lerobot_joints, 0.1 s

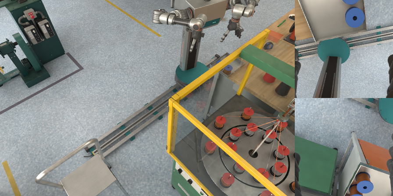R joints 143 57 -127 105 -64 99 87, 434 -343 1115, -7 -8 -99, -67 74 -1, 126, tips 0 -75 145, 23 74 147, 0 74 147, -23 74 147. L joints 125 -7 -110 47 -49 98 -39, 551 -92 1182, 0 0 -100, 0 -100 0, 126, tips 0 76 145, 23 -74 147, 0 -74 147, -23 -74 147. Torso joints 631. Base. Camera 1645 -1191 2277, -58 19 -79, 38 92 -5
{"right_j1.pos": 142.8, "right_j2.pos": 57.4, "right_j3.pos": -126.8, "right_j4.pos": 104.8, "right_j5.pos": -63.7, "right_j6.pos": 99.4, "right_j7.pos": 86.9, "right_grip.pos": 100, "right_thumb_x.pos": 0.0, "right_thumb_y.pos": -75.3, "right_thumb_z.pos": 145.1, "right_index_x.pos": 23.0, "right_index_y.pos": 73.6, "right_index_z.pos": 146.7, "right_middle_x.pos": 0.0, "right_middle_y.pos": 73.6, "right_middle_z.pos": 146.7, "right_ring_x.pos": -23.0, "right_ring_y.pos": 73.6, "right_ring_z.pos": 146.7, "left_j1.pos": 124.8, "left_j2.pos": -7.3, "left_j3.pos": -110.0, "left_j4.pos": 46.5, "left_j5.pos": -48.9, "left_j6.pos": 97.9, "left_j7.pos": -39.4, "left_grip.pos": 100, "left_thumb_x.pos": 0.0, "left_thumb_y.pos": 75.7, "left_thumb_z.pos": 144.9, "left_index_x.pos": 23.0, "left_index_y.pos": -74.0, "left_index_z.pos": 146.6, "left_middle_x.pos": 0.0, "left_middle_y.pos": -74.0, "left_middle_z.pos": 146.6, "left_ring_x.pos": -23.0, "left_ring_y.pos": -74.0, "left_ring_z.pos": 146.6, "t1.pos": 631.4, "forward.pos": 0.0, "left.pos": 0.0, "turn_left.pos": 0.0}

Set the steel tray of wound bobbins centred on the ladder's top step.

{"right_j1.pos": 142.1, "right_j2.pos": 56.8, "right_j3.pos": -126.5, "right_j4.pos": 105.0, "right_j5.pos": -63.7, "right_j6.pos": 98.8, "right_j7.pos": 86.1, "right_grip.pos": 100, "right_thumb_x.pos": 0.0, "right_thumb_y.pos": -74.3, "right_thumb_z.pos": 145.1, "right_index_x.pos": 23.0, "right_index_y.pos": 72.6, "right_index_z.pos": 146.7, "right_middle_x.pos": 0.0, "right_middle_y.pos": 72.7, "right_middle_z.pos": 146.7, "right_ring_x.pos": -23.0, "right_ring_y.pos": 72.7, "right_ring_z.pos": 146.7, "left_j1.pos": 124.4, "left_j2.pos": -7.2, "left_j3.pos": -109.9, "left_j4.pos": 46.7, "left_j5.pos": -49.3, "left_j6.pos": 97.6, "left_j7.pos": -41.0, "left_grip.pos": 100, "left_thumb_x.pos": 0.0, "left_thumb_y.pos": 74.7, "left_thumb_z.pos": 144.9, "left_index_x.pos": 23.0, "left_index_y.pos": -73.0, "left_index_z.pos": 146.5, "left_middle_x.pos": 0.0, "left_middle_y.pos": -73.0, "left_middle_z.pos": 146.5, "left_ring_x.pos": -23.0, "left_ring_y.pos": -73.0, "left_ring_z.pos": 146.5, "t1.pos": 631.3, "forward.pos": -0.1, "left.pos": 0.1, "turn_left.pos": 0.0}
